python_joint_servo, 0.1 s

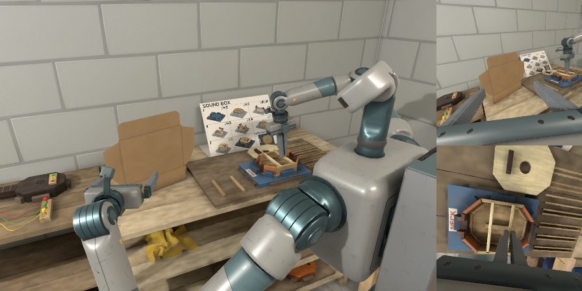R joints 118 44 -121 105 -75 83 68, 577 -309 108, -6 -13 -99, -24 -96 14, 7. L joints 13 45 44 124 -82 81 -14, 511 434 288, 77 -61 -17, -62 -79 3, 128. Torso joints 614. Base. Camera -262 704 737, 72 -55 -41, -61 -79 -2
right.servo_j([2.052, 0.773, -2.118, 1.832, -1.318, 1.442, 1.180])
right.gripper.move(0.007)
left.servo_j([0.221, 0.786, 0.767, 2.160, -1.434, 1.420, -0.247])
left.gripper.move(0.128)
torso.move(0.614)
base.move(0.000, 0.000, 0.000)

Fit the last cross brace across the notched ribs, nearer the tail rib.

right.servo_j([2.055, 0.779, -2.120, 1.854, -1.339, 1.428, 1.201])
right.gripper.move(0.000)
